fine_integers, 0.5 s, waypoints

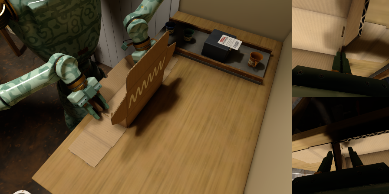R 487 -168 30, 57 9 -82, -17 99 -1, 46. L 507 105 43, 38 4 -92, -12 99 0, 3. Base. Camera 882 -354 669, -40 44 -81, 74 67 0
48723,-16777,3044,-2192,25158,562,4580,50674,10467,4256,-1656,27399,267,261,0,0,0

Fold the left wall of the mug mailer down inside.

52932,-15980,3156,-2092,25195,539,2980,50822,10505,3712,-1657,27496,245,358,7,14,-1
